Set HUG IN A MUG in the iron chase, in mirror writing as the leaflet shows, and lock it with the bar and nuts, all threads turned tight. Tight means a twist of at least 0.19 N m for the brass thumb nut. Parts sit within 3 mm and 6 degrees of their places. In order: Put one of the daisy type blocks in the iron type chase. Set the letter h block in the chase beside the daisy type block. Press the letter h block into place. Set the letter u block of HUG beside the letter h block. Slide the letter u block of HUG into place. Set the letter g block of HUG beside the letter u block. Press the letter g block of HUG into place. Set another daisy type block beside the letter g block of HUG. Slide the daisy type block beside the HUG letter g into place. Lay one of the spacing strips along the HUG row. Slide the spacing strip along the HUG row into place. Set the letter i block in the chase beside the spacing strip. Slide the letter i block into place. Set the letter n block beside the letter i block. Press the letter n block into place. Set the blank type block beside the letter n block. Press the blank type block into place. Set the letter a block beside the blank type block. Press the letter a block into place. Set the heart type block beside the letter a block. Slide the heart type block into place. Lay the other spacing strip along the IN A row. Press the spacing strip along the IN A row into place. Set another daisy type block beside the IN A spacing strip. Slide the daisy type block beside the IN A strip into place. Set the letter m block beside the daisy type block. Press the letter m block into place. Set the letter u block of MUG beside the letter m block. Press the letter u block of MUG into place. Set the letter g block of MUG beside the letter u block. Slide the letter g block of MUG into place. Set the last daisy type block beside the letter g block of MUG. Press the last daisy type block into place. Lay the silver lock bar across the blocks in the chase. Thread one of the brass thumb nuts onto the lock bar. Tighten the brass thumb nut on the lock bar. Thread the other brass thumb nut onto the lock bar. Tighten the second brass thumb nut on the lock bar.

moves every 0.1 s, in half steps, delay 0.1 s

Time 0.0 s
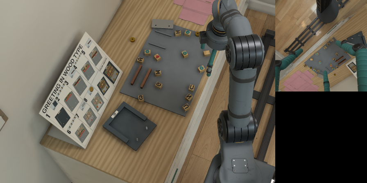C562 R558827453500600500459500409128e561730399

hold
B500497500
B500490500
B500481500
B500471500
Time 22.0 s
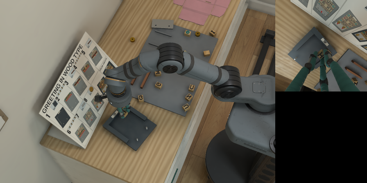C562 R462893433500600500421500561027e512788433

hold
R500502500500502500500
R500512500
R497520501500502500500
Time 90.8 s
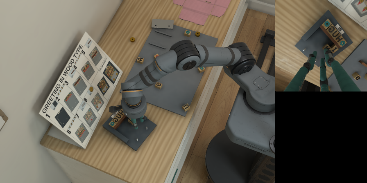C562 R477897421499600500421500562032e525794439

R512520490
R502516501
R494510508
R487504512
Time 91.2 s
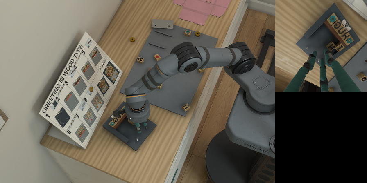C562 R479901419500600500421500562032e526795437

R482502513
R479500514
R484500514
R491500509
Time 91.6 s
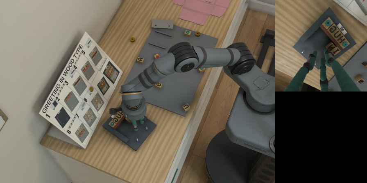C562 R476901422500600500421500562032e524796439

R497500501
R504500496
R507500495
hold
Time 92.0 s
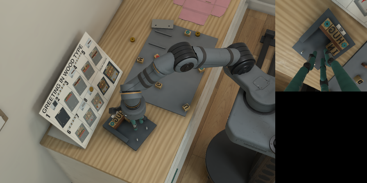C562 R476901423500600500421500562032e523797439

hold
hold
R500478500
R502454501
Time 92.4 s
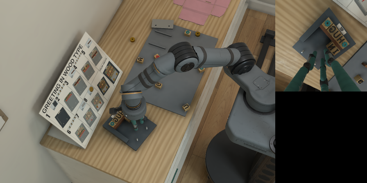C562 R476900422500600500421500562032e524796439

R508440506500498500500
R517440515501496498512
R533454537501490498500e541468530
R552474558500486500500e552472544
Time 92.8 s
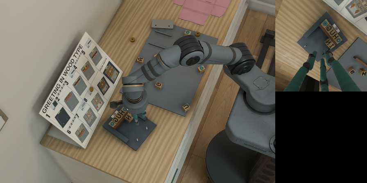C562 R479888425500600500420500560036e528789441

R570488578500482500500
R581496588501478498500
R585502593501476498500
R585500593499476497500
